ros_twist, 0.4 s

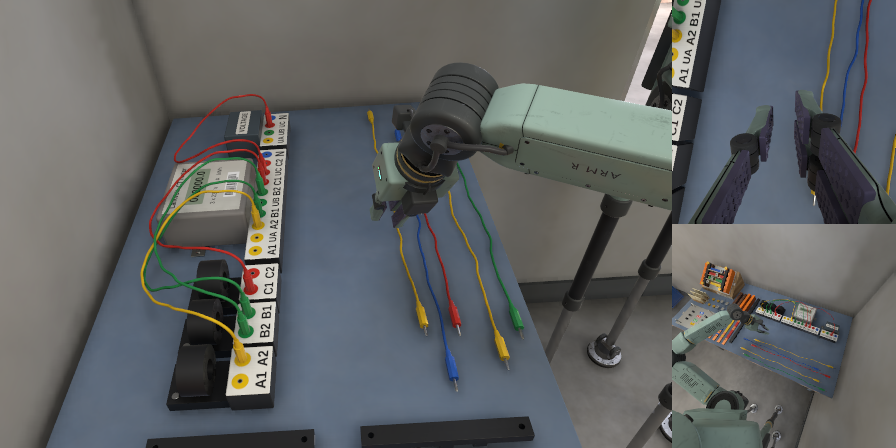R 665 -101 150, 2 -49 -87, -97 22 -14, 18. Base. Camera 924 365 617, -27 -69 -68, -91 41 -6

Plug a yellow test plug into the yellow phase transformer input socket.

twist: {linear: {x: -0.031, y: 0.172, z: -0.108}, angular: {x: 0.93, y: -0.08, z: -0.16}}
gripper: {position: 0.017}
cmd_vel: {linear: {x: 0.000, y: 0.000}, angular: {z: 0.000}}
